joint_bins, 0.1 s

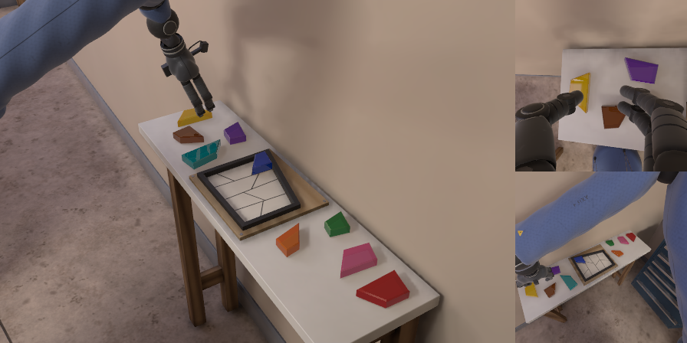R joints -30 129 22 120 -54 2 -83, 713 -478 97, 32 -10 -94, -66 -74 -14, 61, tips 0 -42 176, 15 41 178, -15 41 178. Torso joints 601. Base. Camera -515 -1110 820, 76 29 -58, 33 -94 -3

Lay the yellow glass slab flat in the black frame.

122 134 132 127 131 127 133 103 128 128 128 128 128 128 128 128 128 128 128 128 128
